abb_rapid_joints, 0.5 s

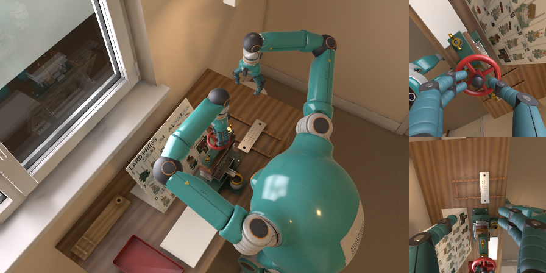R joints 135 97 -83 115 -62 103 49, 396 -313 376, 0 -1 -100, -100 -1 0, 74, tips 0 -46 145, 12 45 147, -12 45 147. L joints 127 32 -67 98 -72 98 60, 382 -66 327, -1 0 -100, 81 -59 0, 37, tips 0 28 145, 12 -27 146, -12 -27 146. Torso joints 408. Base. Camera -7 602 1511, 31 -45 -84, -84 -55 -1
T_ROB_R: MoveAbsJ [135.4,97.2,-83.5,115.4,-61.8,103.0,49.2], vmax, fine, tool0;
T_ROB_R: g_MoveTo 74.1;
T_ROB_R: Set_thumb [0.0,-46.3,145.4];
T_ROB_R: Set_index [11.5,44.9,146.8];
T_ROB_R: Set_middle [-11.5,44.9,146.8];
T_ROB_L: MoveAbsJ [127.4,32.4,-66.6,98.0,-71.8,98.1,60.4], vmax, fine, tool0;
T_ROB_L: g_MoveTo 37.4;
T_ROB_L: Set_thumb [0.0,27.5,145.3];
T_ROB_L: Set_index [11.5,-27.0,146.2];
T_ROB_L: Set_middle [-11.5,-27.0,146.2];
Set_torso [407.9];
Set_base [0.0,0.0,0.0];

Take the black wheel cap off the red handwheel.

T_ROB_R: g_MoveTo 74.8;
T_ROB_R: Set_thumb [0.0,-46.1,145.4];
T_ROB_R: Set_index [11.5,45.5,146.8];
T_ROB_R: Set_middle [-11.5,45.5,146.8];
T_ROB_L: MoveAbsJ [127.3,32.5,-66.7,98.1,-71.9,98.0,60.6], vmax, fine, tool0;
T_ROB_L: g_MoveTo 28.2;
T_ROB_L: Set_thumb [0.0,22.5,145.3];
T_ROB_L: Set_index [11.5,-23.0,146.2];
T_ROB_L: Set_middle [-11.5,-23.0,146.2];
Set_base [-0.2,-0.1,0.0];
